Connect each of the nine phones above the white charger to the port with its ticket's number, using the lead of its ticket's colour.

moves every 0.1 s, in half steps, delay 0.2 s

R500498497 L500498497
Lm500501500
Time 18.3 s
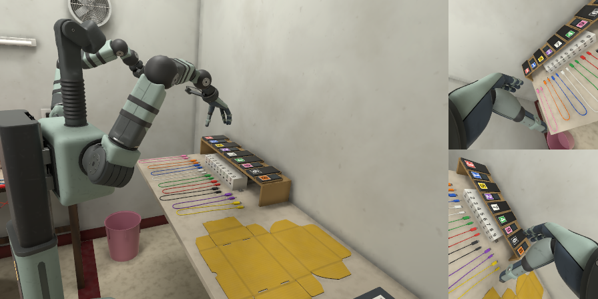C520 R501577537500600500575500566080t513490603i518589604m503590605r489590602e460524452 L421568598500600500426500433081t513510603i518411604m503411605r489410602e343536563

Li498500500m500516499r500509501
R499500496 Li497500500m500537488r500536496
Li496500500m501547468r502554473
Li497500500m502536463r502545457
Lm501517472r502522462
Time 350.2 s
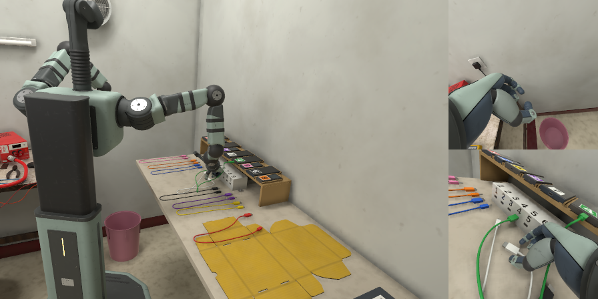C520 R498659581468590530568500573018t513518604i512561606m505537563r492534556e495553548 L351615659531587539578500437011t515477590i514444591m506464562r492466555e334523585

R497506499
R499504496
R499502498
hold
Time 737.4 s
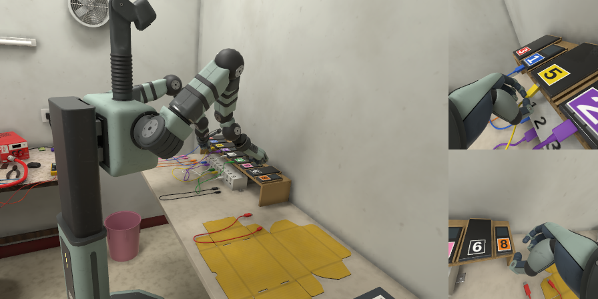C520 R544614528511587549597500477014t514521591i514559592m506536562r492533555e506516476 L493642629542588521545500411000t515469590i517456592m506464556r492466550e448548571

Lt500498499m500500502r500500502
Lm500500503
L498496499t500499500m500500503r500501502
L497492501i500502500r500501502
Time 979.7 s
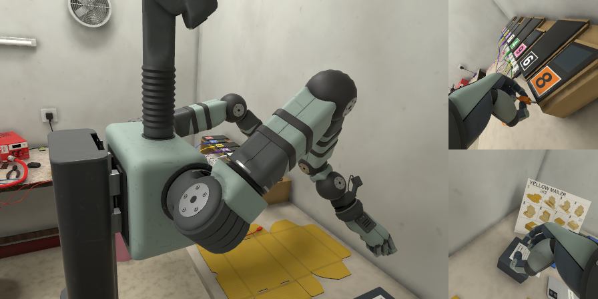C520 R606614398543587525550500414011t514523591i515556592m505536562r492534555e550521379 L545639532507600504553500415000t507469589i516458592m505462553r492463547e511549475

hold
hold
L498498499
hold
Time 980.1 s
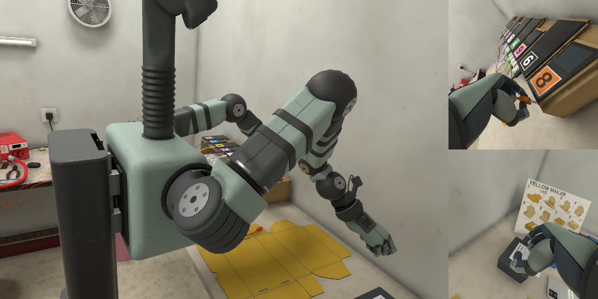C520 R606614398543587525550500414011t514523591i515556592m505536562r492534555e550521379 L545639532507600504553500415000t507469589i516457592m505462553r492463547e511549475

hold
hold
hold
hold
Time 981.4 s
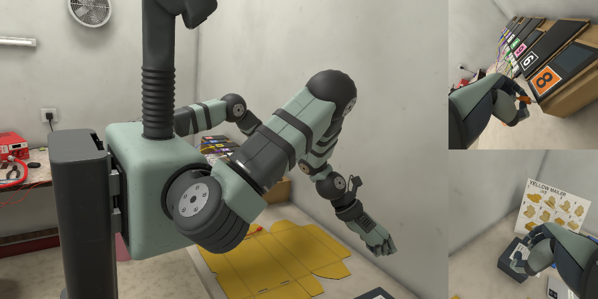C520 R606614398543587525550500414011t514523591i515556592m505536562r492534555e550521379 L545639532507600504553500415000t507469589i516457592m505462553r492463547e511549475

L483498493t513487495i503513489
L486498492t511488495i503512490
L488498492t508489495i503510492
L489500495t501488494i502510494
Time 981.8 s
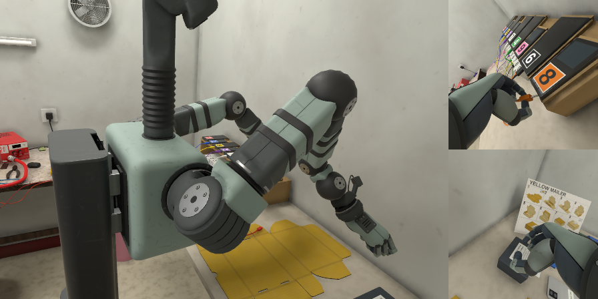C520 R606614398543587525550500413011t514523591i515556592m505536562r492534555e550521379 L543639531507600504553500415000t512470590i516457592m505462553r492463547e510547476

L491500495t499488494
Lt499489494i502509495
Lt500489494
hold
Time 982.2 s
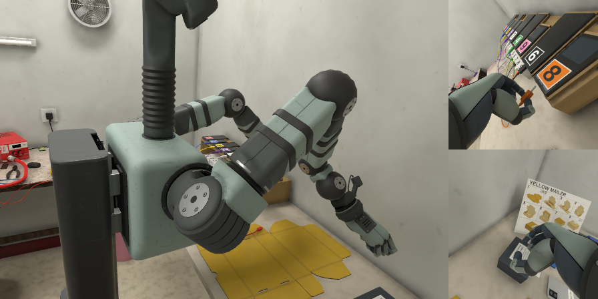C520 R606614398543587525550500413011t514523591i515556592m505536562r492534555e550521379 L542639530507600505553500415000t517471591i516456592m505462553r492463547e509545476

hold
Lt501490495
hold
hold
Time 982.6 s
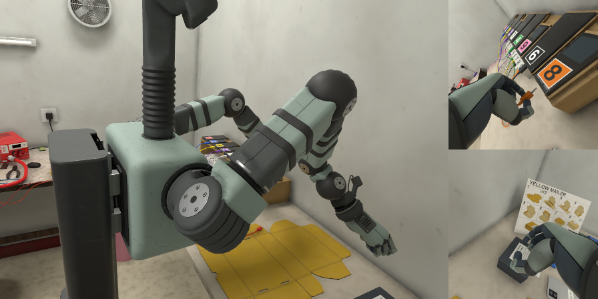C520 R606614398543587525550500414011t514523591i515556592m505536562r492534555e550521379 L541639530507600504553500415000t514471591i516456592m505462553r492463547e509545476

hold
hold
hold
hold
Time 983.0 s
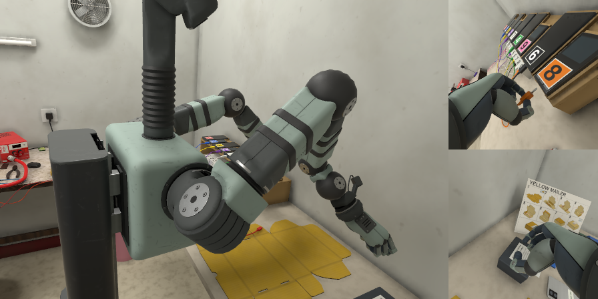C520 R606614398543587525550500414011t514523591i515556592m505536562r492534555e550521379 L541639530507600504553500415000t514471591i516456592m505462553r492463547e509545476

hold
hold
hold
hold
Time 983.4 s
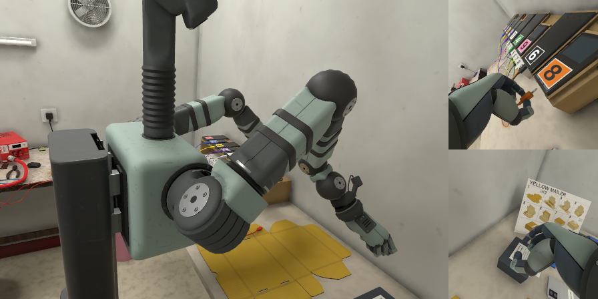C520 R606614398543587525550500414011t514523591i515556592m505536562r492534555e550521379 L541639530507600504553500415000t514471591i516456592m505462553r492463547e509545476

hold
hold
hold
hold
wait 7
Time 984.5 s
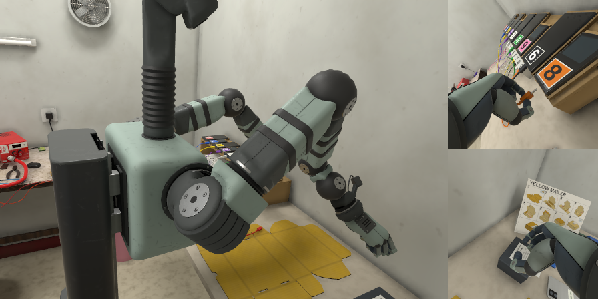C520 R606614398543587525550500414011t514523591i515556592m505536562r492534555e550521379 L541639530507600504553500415000t514471591i516456592m505462553r492463547e509545476

hold
hold
hold
hold
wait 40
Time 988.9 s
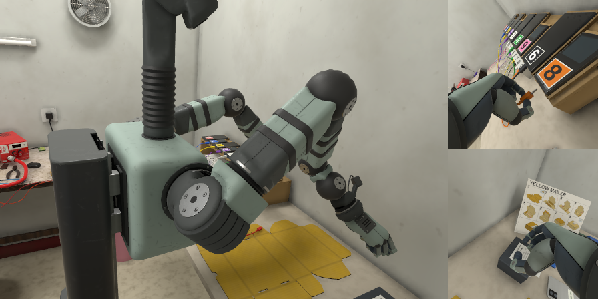C520 R606614398543587525550500414011t514523591i515556592m505536562r492534555e550521379 L541639530507600504553500415000t514471591i516456592m505462553r492463547e509545476

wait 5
L499498502499498502500
L503500505
L505500503
L504498501
L500498500
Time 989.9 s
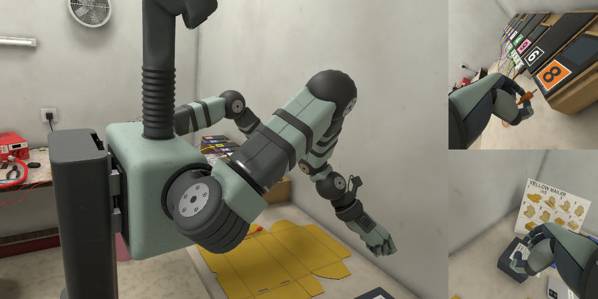C520 R606614398543587525550500414011t514523591i515556592m505536562r492534555e550521379 L542639531506600504554500416000t514471591i516456592m505462553r492463547e510547476

hold
hold
L498498499
hold
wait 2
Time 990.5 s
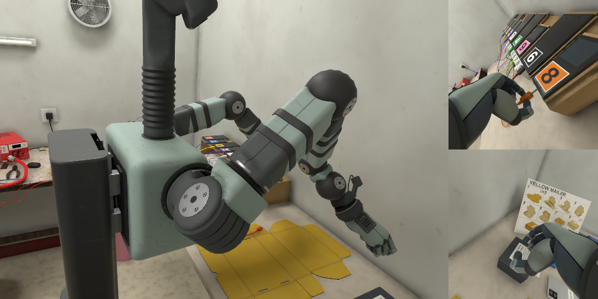C520 R606614398543587525550500414011t514523591i515556592m505536562r492534555e550521379 L542639531506600504554500416000t514471591i516456592m505462553r492463547e510547476

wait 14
L498498499
L500498500
hold
L500498500
L500498500
L500498500
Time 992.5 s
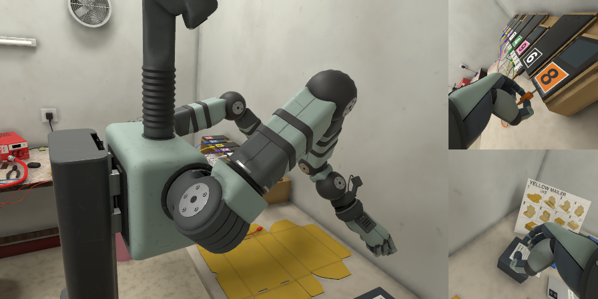C520 R606614398543587525550500414011t514523591i515556592m505536562r492534555e550521379 L543639531506600504554500416000t514471591i516456592m505462553r492463547e510548476

hold
hold
hold
hold
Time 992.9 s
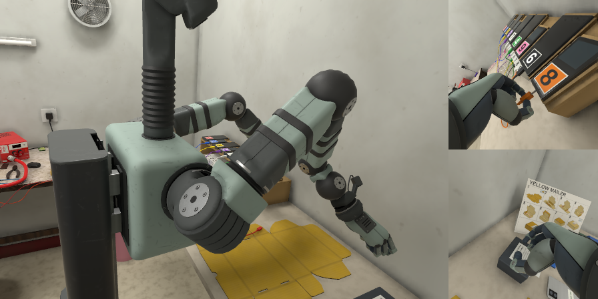C520 R606614398543587525550500414011t514523591i515556592m505536562r492534555e550521379 L543639532506600504554500416000t514471591i516456592m505462553r492463547e511548476

L499498498
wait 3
L501498498
hold
L500498500
hold
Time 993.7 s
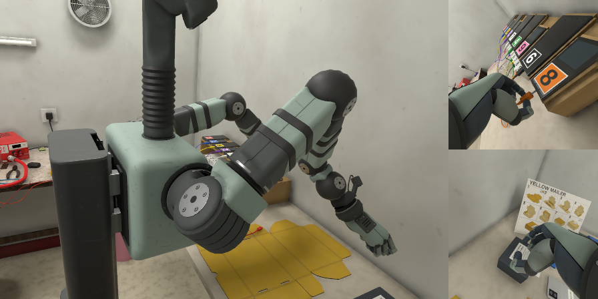C520 R606614398543587525550500414011t514523591i515556592m505536562r492534555e550521379 L543639531506600504554500416000t513471591i516456592m505462553r492463547e511548475

L502498501
hold
hold
Lt502489494i502510493
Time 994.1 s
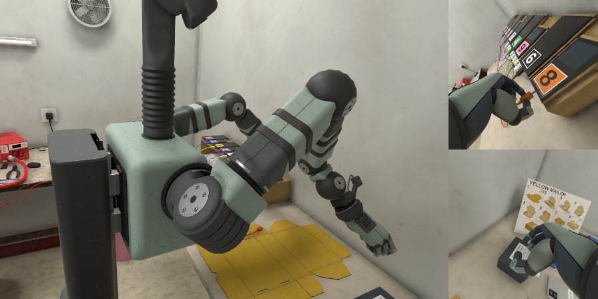C520 R606614398543587525550500414011t514523591i515556592m505536562r492534555e550521379 L543639532506600504554500416000t513471591i516456592m505462553r492463547e511548475

L500500500t503485492i503513491
Lt503485491
L502500501i503514490
hold
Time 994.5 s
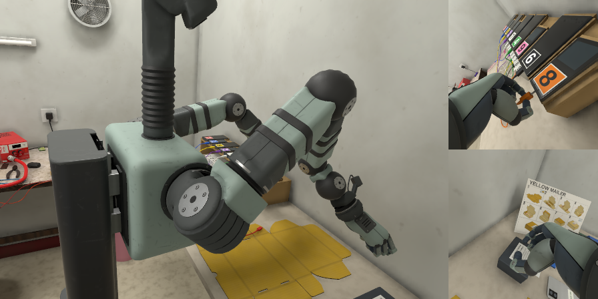C520 R606614398543587525550500414011t514523591i515556592m505536562r492534555e550521379 L544639532506600504554500416000t513471591i516456592m505462553r492463547e511549475

L504498501500500500500
hold
L506498502
L506498502
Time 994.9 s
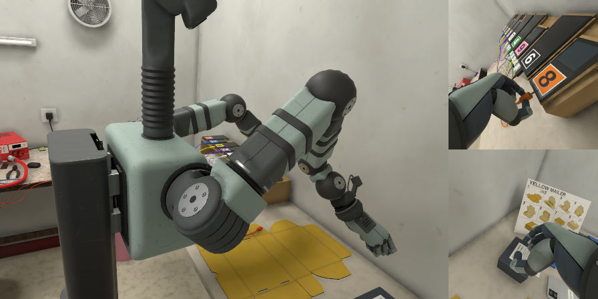C520 R606614398543587525550500414011t514523591i515556592m505536562r492534555e550521379 L544639532506600504554500416000t512470590i516456592m505462553r492463547e511549475

L506498500
L506498500
hold
hold
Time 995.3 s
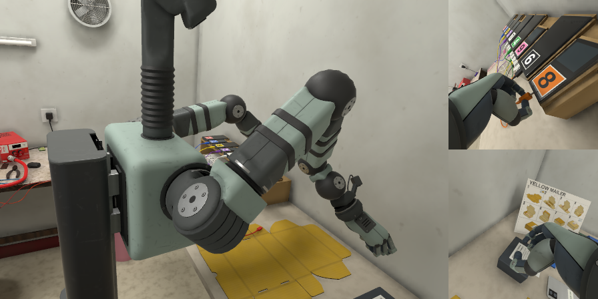C520 R605614398543587525550499414011t514523591i515556592m505536562r492534555e550521379 L544640532506600504555500416000t511470590i516456592m505462553r492463547e511550475

L506496500500496500500
L507496498500490500500
L509498496500490500500
L507498496500490500500
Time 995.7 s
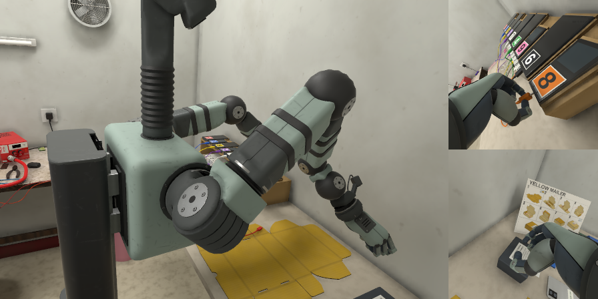C520 R605614398543587525550499414011t514523591i515556592m505536562r492534555e550521379 L544639532505600504557500418000t511470590i516456592m505462553r492463547e512551475

hold
L502496499
hold
hold
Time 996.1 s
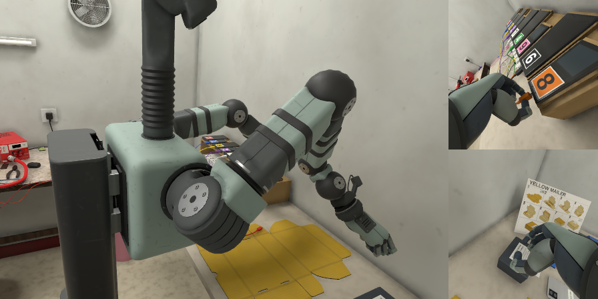C520 R606614398543587525550499414011t514523591i515556592m505536562r492534555e550521379 L545640532505600504561500421000t512470590i516456592m505462553r492463547e513553474

L504496499500498500500t506484491i504516488
L506496500t506483490i504517487
L508496500502498499500
L508496500502496499500
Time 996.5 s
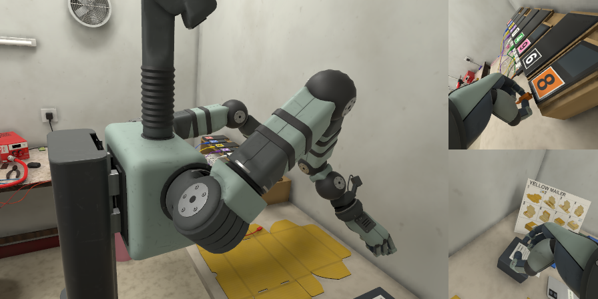C520 R606614398543587525550499414011t514523591i515556592m505536562r492534555e550521379 L545639532505600504562500422000t512470590i516456592m505462553r492463547e513554474

L508496500500496500500
L510498501500498500500
hold
hold
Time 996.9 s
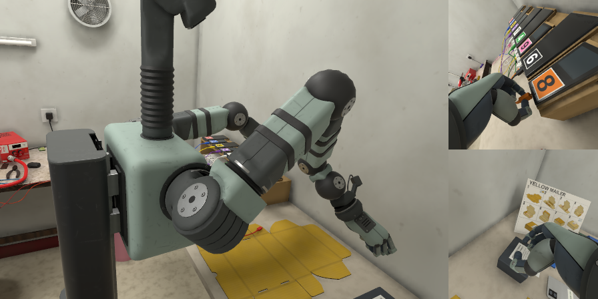C520 R605614398543587525550500414011t514523591i515556592m505536562r492534555e550521379 L545639532505600505565500424000t511469590i516456592m505462553r492463547e513555474

hold
L508496500500500500500t507477485i506522480
L510496501500498500500t507476483i506523478
Lt508476483
L510496501501498498500
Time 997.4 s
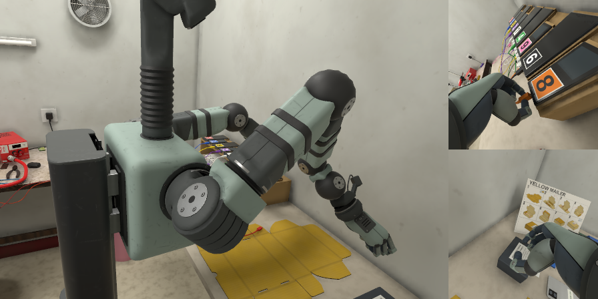C520 R605614398543587525550499414011t514523591i515556592m505536562r492534555e550521379 L545640532505600505565500424000t511469589i516456592m505462553r492463547e514556474

L513496499501496498500
hold
L515496500500498500500
L515496500500498500500
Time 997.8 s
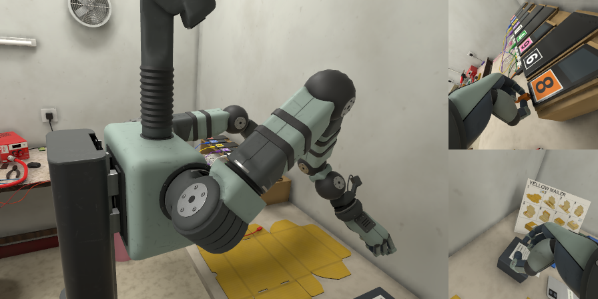C520 R605614398543587525550499414011t514523591i515556592m505536562r492534555e550521379 L546640532505600505568500426000t509467589i516455592m505462553r492463547e514558473

hold
Lt511478485i507524477
hold
hold
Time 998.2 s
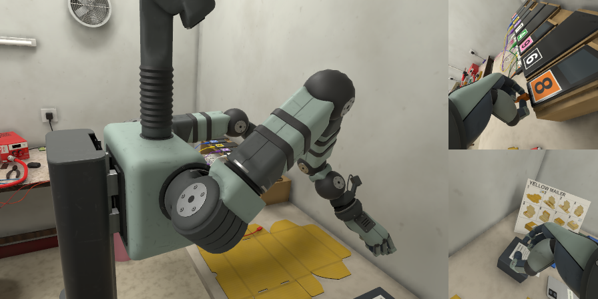C520 R605614398543587525550499414011t514523591i515556592m505536562r492534555e550521379 L546640533505600505569500428000t508467588i516455592m505462553r492463547e515560473

L508494500502508499500
L504494499502516499500
L501496498500520500500
L501496498500518500500t509483490i505520484
L501496498500512500500t503493497i502508495
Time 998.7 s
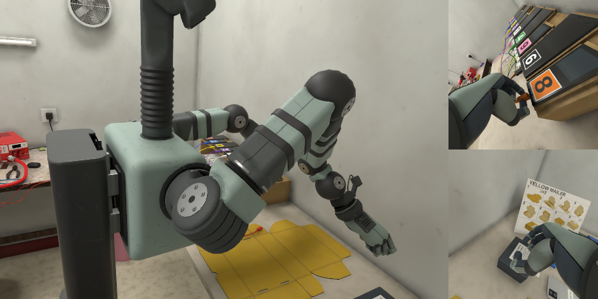C520 R606614398543587525550499413011t514523591i515556592m505536562r492534555e550521379 L546640533505600505564500423000t509467589i516455592m505462553r492463547e514557474

Lt499500500i500501500
Li500500499
Lt499500499i500500499
Lt500500499
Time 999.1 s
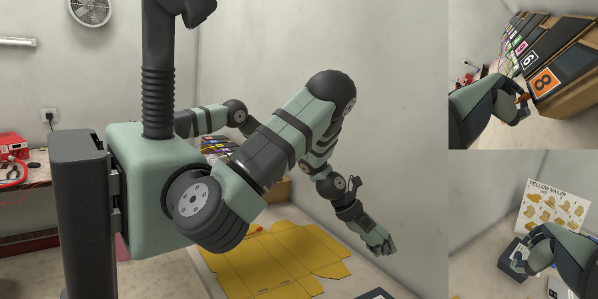C520 R606614398543587525550500413011t514523591i515556592m505536562r492534555e550521379 L546640532506600504559500419000t509469589i515453593m505462553r492463547e513553474

Lt500503499i500499499
Lt502507500i499493498m500501503r500501502
Lt504511502i499490498m500501506r500502505
Lt504507502i499492499m500502506r500502505
Lt504502501i500497500m500500506r500502505
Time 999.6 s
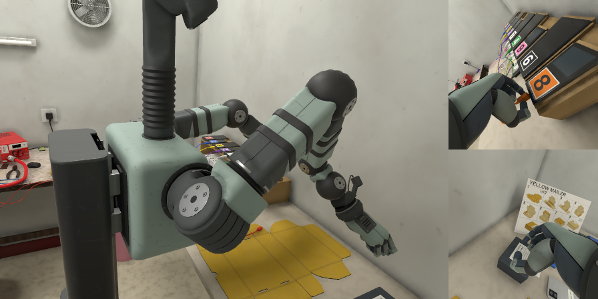C520 R606614398543587525550500413011t514523591i515556592m505536562r492534555e550521379 L546640532506600504559500419003t509472588i515450592m505462553r492464547e513553474

Lt503498500i500501500m500500504r500501504
L496498499501500498500t502498500
L493498496507504489500m500500502r500500502
L488498492512508480500
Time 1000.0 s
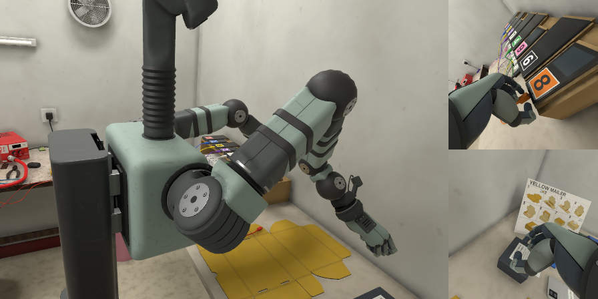C520 R606614398543587525550500413011t514523591i515556592m505536562r492534555e550521379 L546639532505600504559500419011t513478590i514444591m505464561r492466554e513553474

L486498490514510477500
L486498490514510477500
L488498491513510476500
L488498491513510476500
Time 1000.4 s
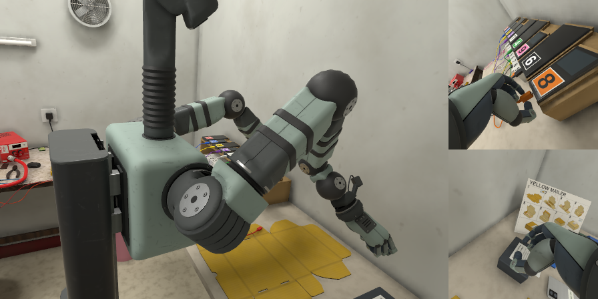C520 R606614398543587525550500414011t514523591i515556592m505536562r492534555e550521379 L545639532518598511555500416010t514476590i514444591m505464562r492466555e509546477

L488498492514510477500
L488498492514510479500
L491498494508506486500
hold
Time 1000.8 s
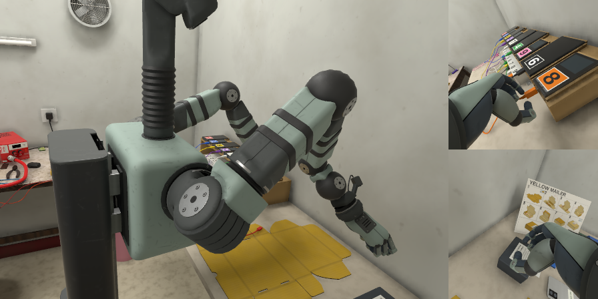C520 R606614398543587525550500414011t514523591i515556592m505536562r492534555e550521379 L543639530536591519548500412010t514476590i514444591m505464562r492466555e505540480

hold
L494498500i500501500
L492498500t500496500i500505500
L492498500
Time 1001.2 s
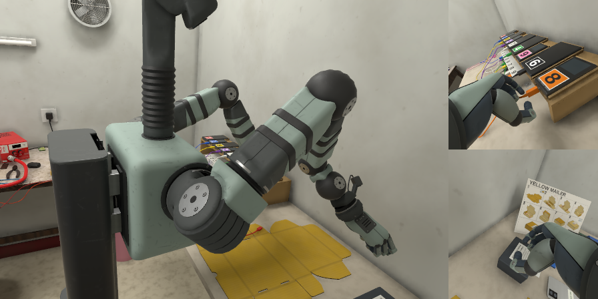C520 R606614398543587525550500414011t514523591i515556592m505536562r492534555e550521379 L543639530542588521545500411010t514476590i514444591m505464562r492466555e504540480

Li500505500
L496498499t500498500i500505500
hold
Lt500498500i500503500
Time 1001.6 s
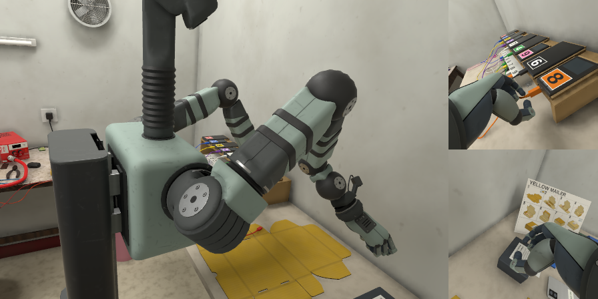C520 R606614398543587525550500414011t514523591i515556592m505536562r492534555e550521379 L542639530542588521545500411004t514473590i515449592m505464562r492466555e504539481

L500498500t500498500
L504498501500498500500t500497500
L504498501t500499499i500503498
L504498499500496500500t501494497i502508496m500500498r500500498
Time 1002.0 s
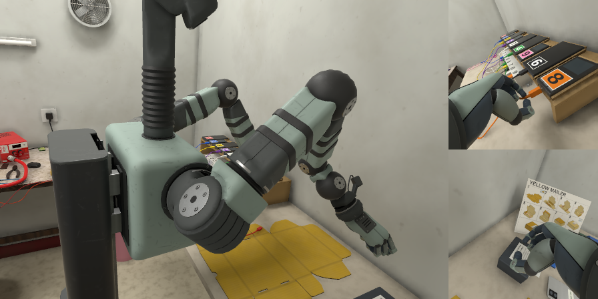C520 R606614398543587525550500414011t514523591i515556592m505536562r492534555e550521379 L541639530542588521545500411001t515471590i515452592m505464562r492466555e504539481

L504498499500494500500t501490494i502512493m500500497
Lt501490495r500500497
Lt500500501i499497501m500500502r500500501
Li497497501r500500502
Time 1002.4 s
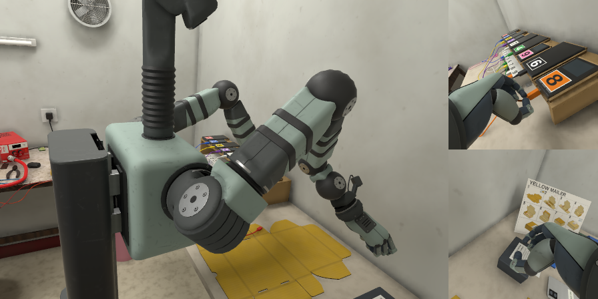C520 R606614398543587525550500414011t514523591i515556592m505536562r492534555e550521379 L543639530541588522548500412000t515469589i516455591m505464561r492466554e505540480

Lt499500501i497496501
Li498497501
Li500500501
Li500501500
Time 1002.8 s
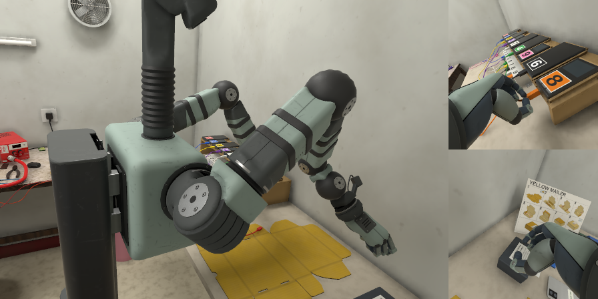C520 R606614398543587525550500414011t514523591i515556592m505536562r492534555e550521379 L543639530541588523549500413000t514468590i515452592m505464562r492466555e505540480

L500500500500498500500t501501501
L504500501500494500500
L506500502500492500500
L508498502501492498500t502500501
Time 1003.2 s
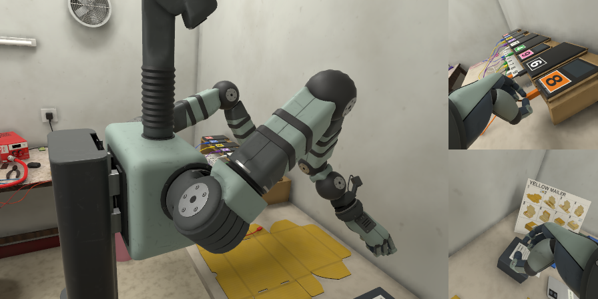C520 R606614398543587525550500413011t514523591i515556592m505536562r492534555e550521379 L543639531541588523549500413000t513468590i515452592m505464563r492466555e505540480

L508498502501494498500t503500502
L508500502500494500500t504501502
L508500502t505501501
Lt506501501i500501499
